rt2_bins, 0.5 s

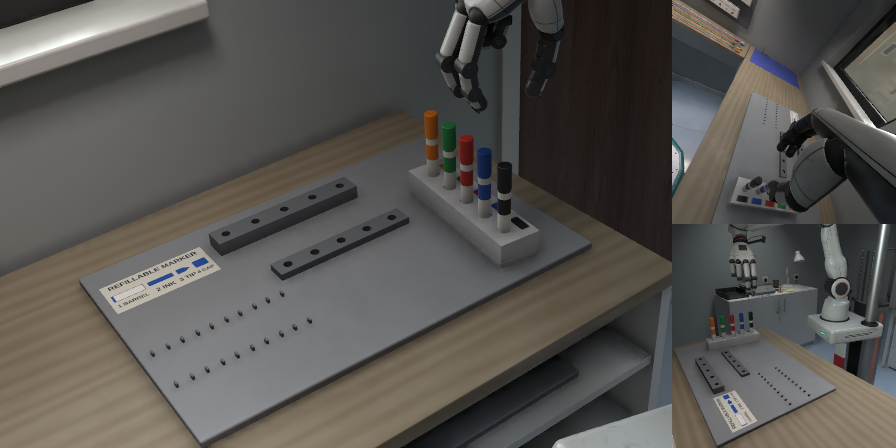R 551 61 272, 1 2 -100, 8 100 2, 55, tips 21 28 176, 34 104 178, 9 105 178, -14 57 94, -31 56 84. Base. Camera -476 557 858, 80 -20 -56, -30 -95 -9

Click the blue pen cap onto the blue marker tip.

1 128 128 128 128 128 128 152 128 128 128 128 128 128 128 128 128 128 128 128 128 128 128 128 128 128
